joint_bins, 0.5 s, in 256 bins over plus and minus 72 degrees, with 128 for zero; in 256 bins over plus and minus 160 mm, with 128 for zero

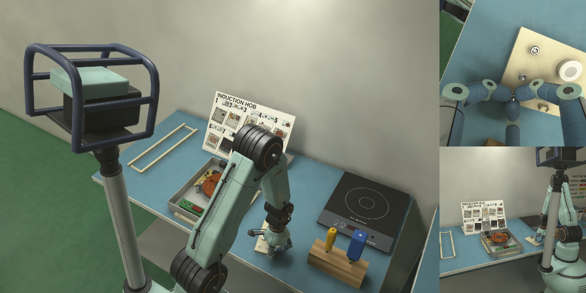R joints 11 30 133 4 13 -19, 342 -68 13, 1 0 -100, 100 6 1, 6, tips 0 -11 132, 10 5 133, -10 5 133. Torso joints 317. Base. Camera -406 -379 1201, 62 45 -64, 55 -83 -4

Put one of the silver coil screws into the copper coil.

127 122 129 126 133 131 7 128 128 128 128 128 128 128 128 128 128 128 128 128
